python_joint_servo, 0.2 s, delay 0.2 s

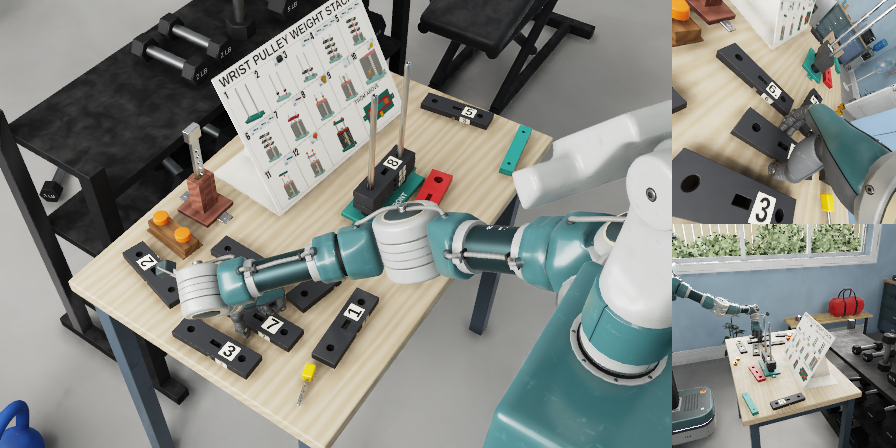R joints 57 8 -77 48 34 -102 128, 595 -118 15, -9 -2 -100, 2 -100 2, 54, tips 15 12 124, 24 81 125, 6 81 126, -10 40 66, -21 39 60. Torso joints 727. Base. Camera 52 427 1108, 38 -55 -75, -82 -57 0
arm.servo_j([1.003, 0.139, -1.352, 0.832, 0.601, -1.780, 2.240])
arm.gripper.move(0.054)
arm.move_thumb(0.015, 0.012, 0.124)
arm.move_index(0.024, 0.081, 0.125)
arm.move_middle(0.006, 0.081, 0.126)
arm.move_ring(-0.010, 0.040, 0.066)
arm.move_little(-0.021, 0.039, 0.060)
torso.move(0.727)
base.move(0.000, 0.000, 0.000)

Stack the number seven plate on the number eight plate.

arm.servo_j([1.002, 0.138, -1.353, 0.829, 0.600, -1.779, 2.240])
arm.gripper.move(0.040)
arm.move_thumb(0.015, 0.018, 0.124)
arm.move_index(0.024, 0.073, 0.125)
arm.move_middle(0.006, 0.074, 0.126)
arm.move_ring(-0.010, 0.040, 0.065)
